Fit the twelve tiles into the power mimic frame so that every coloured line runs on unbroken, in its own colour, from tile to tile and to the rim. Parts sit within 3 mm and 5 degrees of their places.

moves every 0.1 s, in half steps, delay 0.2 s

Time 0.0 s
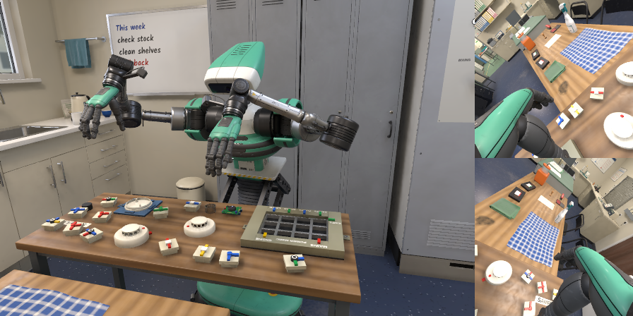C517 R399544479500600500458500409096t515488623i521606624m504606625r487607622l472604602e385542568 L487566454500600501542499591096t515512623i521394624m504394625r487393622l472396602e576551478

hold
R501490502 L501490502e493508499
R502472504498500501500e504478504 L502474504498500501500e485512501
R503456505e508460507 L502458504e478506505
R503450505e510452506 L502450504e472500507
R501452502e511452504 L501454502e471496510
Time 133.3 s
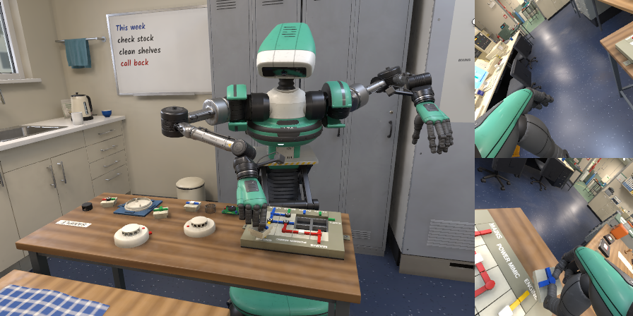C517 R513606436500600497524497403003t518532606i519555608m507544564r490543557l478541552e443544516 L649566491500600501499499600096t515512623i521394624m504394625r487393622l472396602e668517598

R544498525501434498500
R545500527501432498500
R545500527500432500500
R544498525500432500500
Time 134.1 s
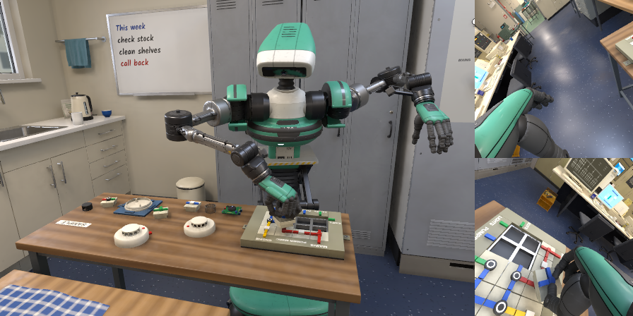C517 R532606447502600499595497468003t518533607i519555608m507545563r490543557l478541552e448547512 L649566491500600501499499600096t515512623i521394624m504394625r487393622l472396602e668517598

R545498527500432500500e561512467
R542502526500436500500e562512471
R535510522499446498500e560510475
R525516516500462500500
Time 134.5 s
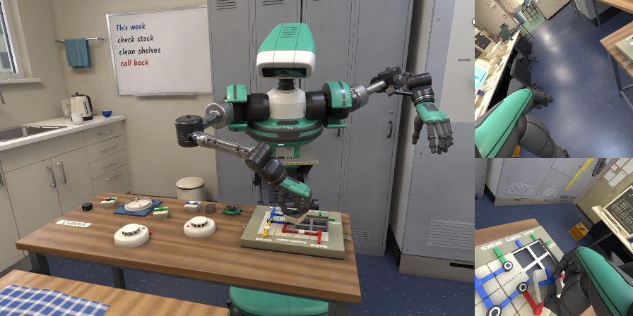C517 R541606452503600500599497513003t518533607i519555608m507545563r490543557l478541552e460551505 L649566491500600501499499600096t515512623i521394624m504394625r487393622l472396602e668517598

R515516508500478500500
R505514503t499501498i501495497r500501499l500501499
R500506500500498500500t499499499i501496498m500499501r501500500l501500500
Rm500499502r500499501l500499501
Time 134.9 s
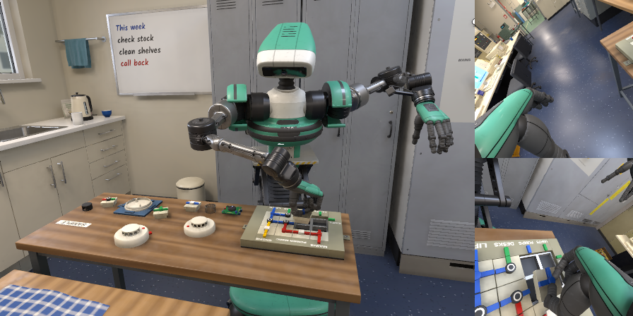C517 R548609457503600502588497547003t518533607i519555608m507545563r490543557l478541552e470553501 L649566491500600501499499600096t515512623i521394624m504394625r487393622l472396602e668517598

Rt499500499r500499502l501499502
Rm500500502
R500504500498498501500
R502512501
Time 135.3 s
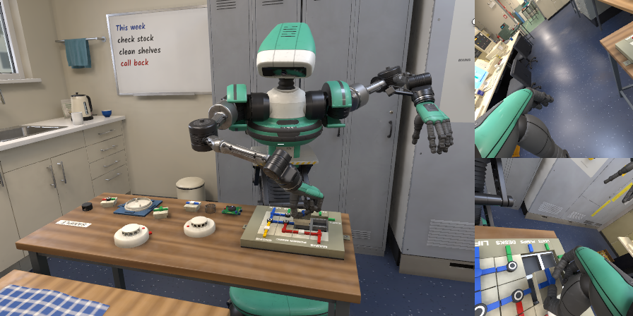C517 R548610457503600502588496548003t517531607i519555608m507544565r490542558l478541552e470553501 L649566491500600501499499600096t515512623i521394624m504394625r487393622l472396602e668517598

R504520501500498500500
R502522499500498500500
R500518500
R500510500
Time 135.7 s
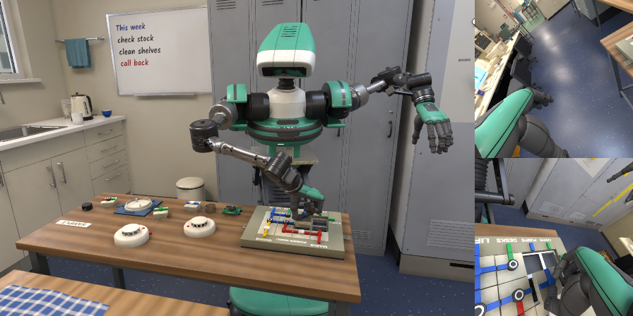C517 R548612457503600501587497549003t517531606i519555608m507544566r490542558l479541553e471554501 L649566491500600501499499600096t515512623i521394624m504394625r487393622l472396602e668517598

R498506501
R496502501
R497502503
R503500503
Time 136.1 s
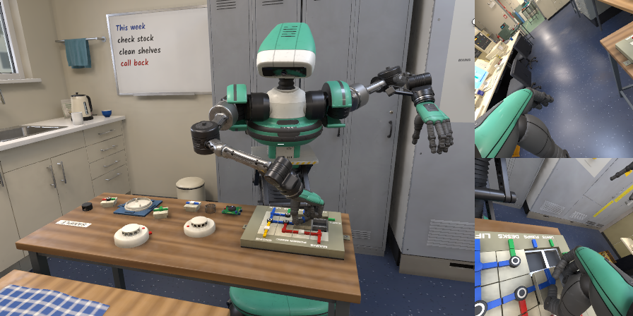C517 R548615457503600501587497550004t517531606i519555608m507544566r490542558l479541553e472556501 L649566491500600501499499600096t515512623i521394624m504394625r487393622l472396602e668517598

hold
R499500496
hold
R504502499
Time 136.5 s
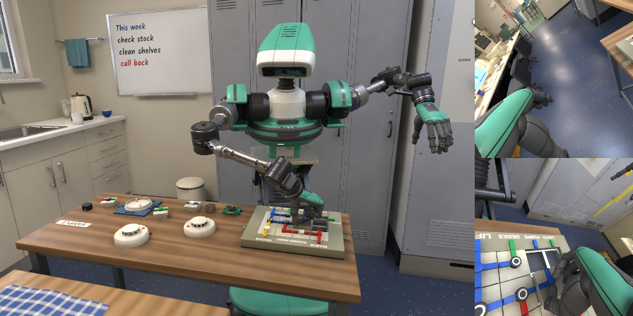C517 R549615457503600501587497550004t517531606i519555608m507544566r490542558l479541553e471556501 L649566491500600501499499600096t515512623i521394624m504394625r487393622l472396602e668517598

R503502503
R497500503
hold
R501500502
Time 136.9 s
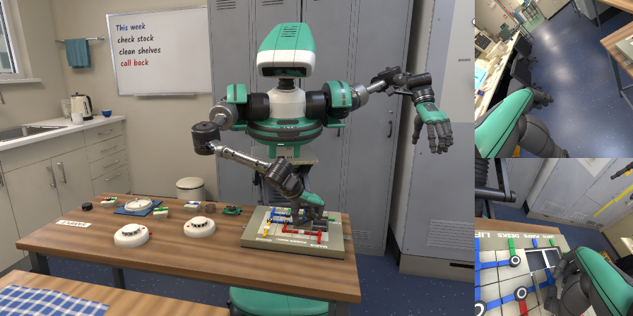C517 R549616457503600501587497550004t517531606i519555608m507544566r490542558l479541553e472556501 L649566491500600501499499600096t515512623i521394624m504394625r487393622l472396602e668517598

R503504503
R500506500
R499508498
R499512498
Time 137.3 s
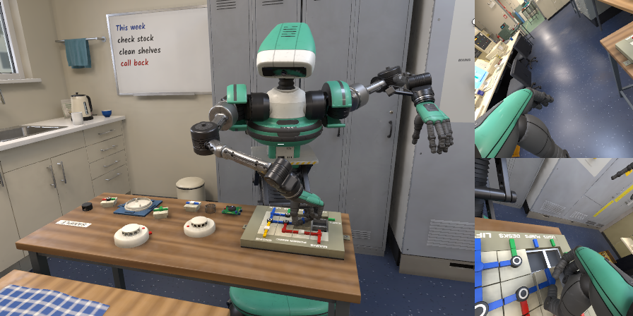C517 R548616457503600501587497550004t517531606i519555608m507544566r490542558l479541553e471557501 L649566491500600501499499600096t515512623i521394624m504394625r487393622l472396602e668517598

R500510500
hold
Rt501501499m500500501r500500501l500500501
hold
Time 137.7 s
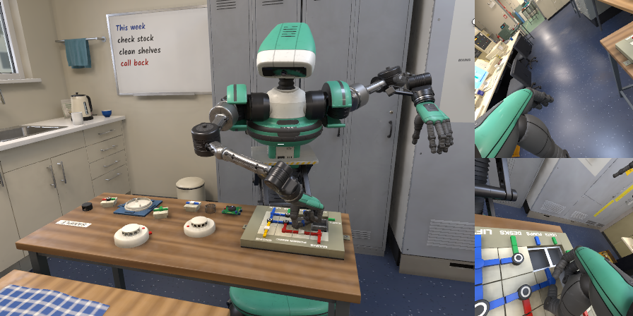C517 R548618457503600501587497550003t517531606i519554608m507544566r490542558l479541553e472558502 L649566491500600501499499600096t515512623i521394624m504394625r487393622l472396602e668517598

Rt501502499
Rt500501499i500498499
Rt499500500i500499500m500500499r500500499l500500499
Rt500499500i500501500
Rt500498500i500502500
Rt500497500i500503500
Rt500496500i500503500
Rt499491501i498514500m500499503r500500502l501499502
Rt499490500i497517500m500499505l501499504
Rt499489501i497516499m499500506l500500503
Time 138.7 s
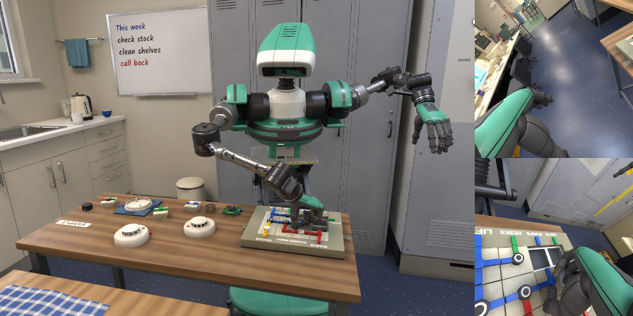C517 R548618457503600501587497550009t517528606i519558607m507544566r490542558l478541553e472558502 L649566491500600501499499600096t515512623i521394624m504394625r487393622l472396602e668517598

Rt500492501i499504500m499500505r500500502l500500503
Rt501501501i500497500m500500504r500498506l500499504
Rt501503500m500500502
R498496499t500504500
